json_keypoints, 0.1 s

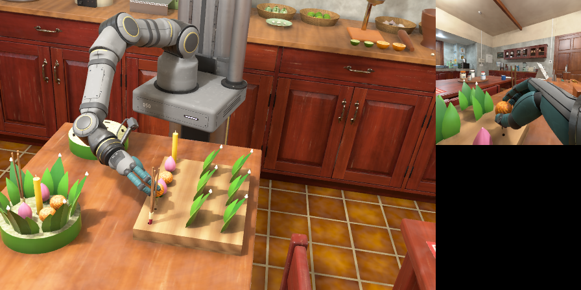R 621 234 89, -14 81 -57, 82 42 39, 26, tips 13 19 104, 18 56 105, 3 58 105. Camera 1354 632 678, -82 -29 -49, -39 92 9
{"arm": {"points": [637.9, 137.1, 157.9, 601.7, 224.2, 80.2, 639.4, 243.5, 97.9], "thumb": [12.5, 18.9, 104.4], "index": [18.0, 56.5, 105.2], "middle": [3.0, 58.4, 105.3]}}

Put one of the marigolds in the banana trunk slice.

{"arm": {"points": [627.4, 124.0, 168.2, 601.6, 215.5, 93.3, 627.7, 227.3, 105.3], "thumb": [12.8, 23.6, 103.6], "index": [17.9, 53.5, 104.5], "middle": [3.1, 56.9, 105.0]}}
